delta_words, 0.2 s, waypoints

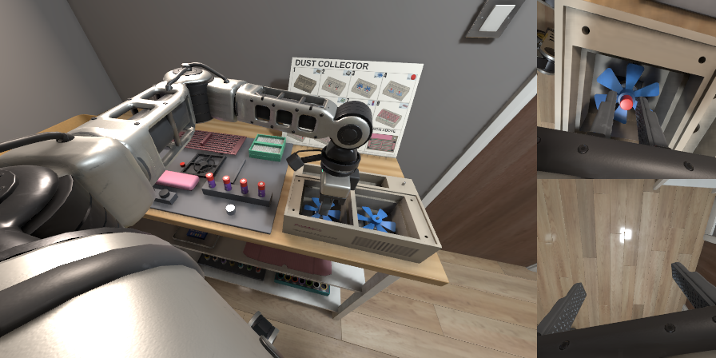R 598 134 -89, 0 100 0, -4 0 100, 110. L 134 351 275, 0 100 0, 24 0 97, 26. Base. Head 37 44. Camera 1224, 0 69 72, 100 0 0

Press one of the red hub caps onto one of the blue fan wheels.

L right 0 B500500500
